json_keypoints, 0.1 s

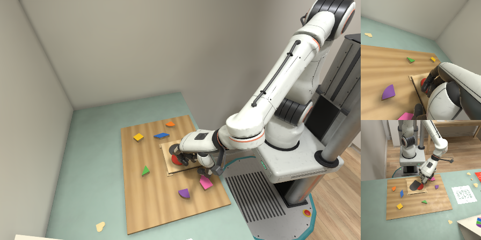R 520 154 44, 2 -1 -100, 70 -71 2, 21, tips 24 37 154, 24 96 157, 9 62 105, -14 57 94, -30 55 85. Base. Camera 619 558 649, -11 -74 -66, -98 18 -3
{"arm": {"points": [517.9, 155.2, 164.3, 505.3, 168.2, 43.9, 534.3, 139.2, 44.7], "thumb": [23.8, 36.5, 154.4], "index": [23.9, 96.0, 156.7], "middle": [8.8, 61.7, 105.1], "ring": [-13.9, 57.2, 93.6], "little": [-30.0, 55.3, 84.5]}, "base": [0.0, 0.0, 0.000]}

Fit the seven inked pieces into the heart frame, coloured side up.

{"arm": {"points": [509.7, 164.7, 164.9, 493.9, 174.9, 44.7, 529.5, 154.6, 45.3], "thumb": [23.7, 36.6, 154.4], "index": [23.8, 96.0, 156.6], "middle": [8.8, 61.9, 105.0], "ring": [-13.9, 57.3, 92.8], "little": [-30.1, 55.2, 84.4]}, "base": [-0.1, -0.1, 0.000]}
